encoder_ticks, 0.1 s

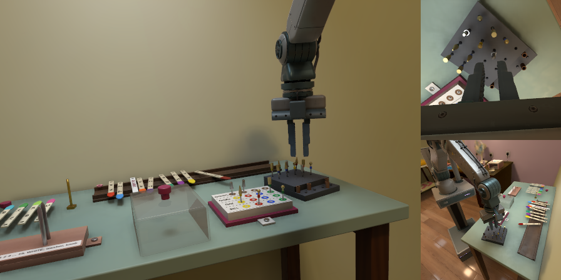R joints -4 47 7 80 -6 53 21, 661 91 87, 0 0 -100, -14 -99 0, 16. Torso joints 561. Camera -25 176 232, 97 16 -16, 15 -99 -8
1998,2588,2125,2954,1977,2653,2287,16,561

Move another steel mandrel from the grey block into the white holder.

2005,2600,2124,2945,1975,2649,2278,16,561
